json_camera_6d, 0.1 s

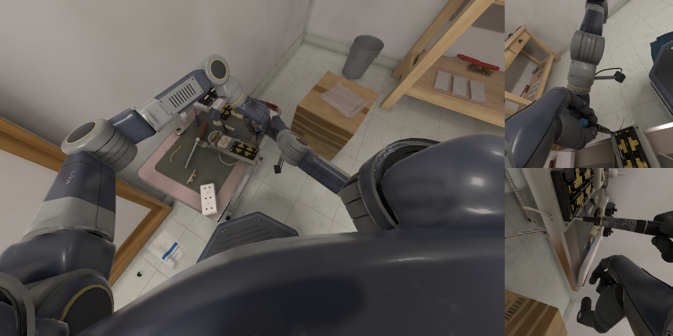R 114 -165 704, 43 -36 83, -85 -48 23, 13, tips 18 27 106, 18 67 108, 7 44 74, -10 40 66, -21 39 59. L 18 -123 592, 5 41 91, -97 -19 14, 5, tips 14 -36 124, 23 -54 125, 5 -58 125, -10 -43 56, -22 -42 51. Camera 1083, 0 -44 -90
{"right": {"position": [0.114, -0.165, 0.704], "rotation": [-0.315, 0.801, 0.509, -0.847, -0.480, 0.230], "gripper": 0.013, "thumb": [0.018, 0.027, 0.106], "index": [0.018, 0.067, 0.108], "middle": [0.007, 0.044, 0.074], "ring": [-0.010, 0.040, 0.066], "little": [-0.021, 0.039, 0.059]}, "left": {"position": [0.018, -0.123, 0.592], "rotation": [-0.233, 0.891, -0.389, -0.971, -0.191, 0.144], "gripper": 0.005, "thumb": [0.014, -0.036, 0.124], "index": [0.023, -0.054, 0.125], "middle": [0.005, -0.058, 0.125], "ring": [-0.010, -0.043, 0.056], "little": [-0.022, -0.042, 0.051]}}

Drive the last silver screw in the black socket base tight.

{"right": {"position": [0.114, -0.165, 0.704], "rotation": [-0.314, 0.801, 0.510, -0.847, -0.479, 0.231], "gripper": 0.013, "thumb": [0.018, 0.027, 0.106], "index": [0.018, 0.067, 0.108], "middle": [0.007, 0.044, 0.074], "ring": [-0.010, 0.041, 0.066], "little": [-0.021, 0.039, 0.059]}, "left": {"position": [0.018, -0.123, 0.592], "rotation": [0.117, 0.911, -0.396, -0.992, 0.122, -0.013], "gripper": 0.000, "thumb": [0.014, -0.051, 0.119], "index": [0.022, -0.048, 0.122], "middle": [0.006, -0.050, 0.122], "ring": [-0.011, -0.043, 0.056], "little": [-0.021, -0.041, 0.051]}}
